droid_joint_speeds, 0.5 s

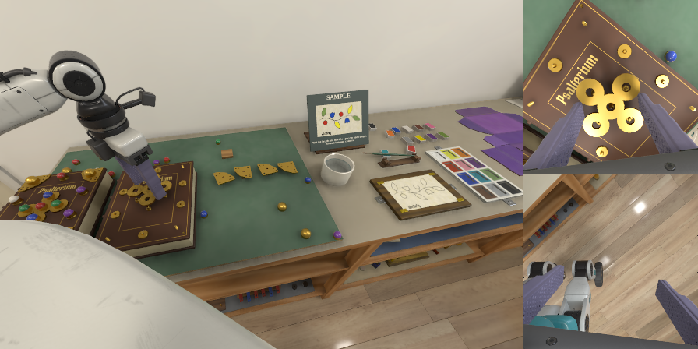R joints 152 67 -116 118 -55 107 -119, 311 -309 295, 0 0 -100, -17 -98 0, 128. L joints 125 100 -116 125 91 -101 21, 300 433 107, 1 -1 -100, -10 -99 1, 75. Torso joints 331. Base. Head 27 46. Camera 141 37 481, 62 32 -72, 46 -89 0

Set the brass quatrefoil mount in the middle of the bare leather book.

[0.00, 0.01, 0.00, 0.01, -0.01, -0.01, 0.00, 0.00, 0.16, 0.08, -0.20, 0.05, -0.08, -0.01, -0.02, 0.49, 0.005, 0.000, 0.000, 0.000, 0.00, 0.00]
